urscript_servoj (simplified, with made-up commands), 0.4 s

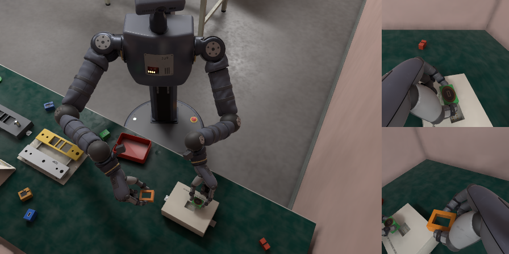R joints 65 28 -49 84 63 -55 63, 682 -30 159, 4 77 -64, 100 -5 0, 18, tips 15 24 124, 15 69 125, 6 45 62, -10 42 56, -22 41 51. L joints 45 18 -34 100 -2 -91 106, 682 159 102, 62 -35 -71, -49 -87 0, 19, tips 15 -23 124, 15 -70 125, 6 -43 68, -10 -40 60, -21 -39 54. Torso joints 522. Camera 1066 70 1198, -54 5 -84, 2 100 5
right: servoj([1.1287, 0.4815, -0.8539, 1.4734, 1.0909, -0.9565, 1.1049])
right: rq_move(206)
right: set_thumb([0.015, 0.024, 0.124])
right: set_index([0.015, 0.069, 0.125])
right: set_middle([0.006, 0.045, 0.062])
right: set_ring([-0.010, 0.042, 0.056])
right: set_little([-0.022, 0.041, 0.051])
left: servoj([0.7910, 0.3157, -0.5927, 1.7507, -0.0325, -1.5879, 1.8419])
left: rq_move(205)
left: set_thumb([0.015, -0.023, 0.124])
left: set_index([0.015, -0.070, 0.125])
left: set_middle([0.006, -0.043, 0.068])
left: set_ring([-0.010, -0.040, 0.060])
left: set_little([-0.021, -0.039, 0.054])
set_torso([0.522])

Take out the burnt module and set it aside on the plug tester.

right: servoj([1.1299, 0.4817, -0.8536, 1.4734, 1.0915, -0.9576, 1.1050])
right: rq_move(246)
right: set_thumb([0.020, 0.064, 0.106])
right: set_index([0.022, 0.030, 0.106])
right: set_middle([0.006, 0.044, 0.063])
right: set_ring([-0.011, 0.042, 0.056])
right: set_little([-0.021, 0.041, 0.051])
left: servoj([0.7345, 0.4245, -0.5350, 1.7929, 0.0380, -1.5273, 1.8172])
left: rq_move(244)
left: set_thumb([0.017, -0.042, 0.119])
left: set_index([0.018, -0.052, 0.120])
left: set_middle([0.006, -0.043, 0.064])
left: set_ring([-0.010, -0.041, 0.058])
left: set_little([-0.021, -0.040, 0.053])
